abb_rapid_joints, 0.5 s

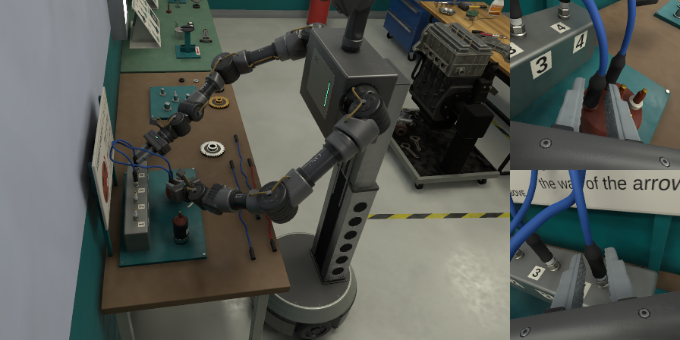R joints 64 20 -99 62 7 -16 -97, 775 -84 173, 81 44 -40, 48 -88 -1, 23. L joints 55 23 -89 68 -5 9 -122, 653 20 126, 44 -80 -40, -87 -48 0, 23. Torso joints 894. Base. Camera 693 1225 1251, -21 -72 -66, -97 21 8
T_ROB_R: MoveAbsJ [64.0,19.7,-99.2,61.8,6.7,-16.3,-97.1], vmax, fine, tool0;
T_ROB_R: g_MoveTo 23.1;
T_ROB_L: MoveAbsJ [54.6,23.3,-89.0,67.7,-4.9,9.0,-121.5], vmax, fine, tool0;
T_ROB_L: g_MoveTo 23.1;
Set_torso [894.2];
Set_base [0.0,0.0,0.0];

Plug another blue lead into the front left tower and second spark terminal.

T_ROB_R: MoveAbsJ [65.8,25.2,-101.4,72.4,4.7,-20.4,-98.2], vmax, fine, tool0;
T_ROB_L: MoveAbsJ [55.5,29.2,-90.4,75.5,-7.1,6.3,-122.1], vmax, fine, tool0;
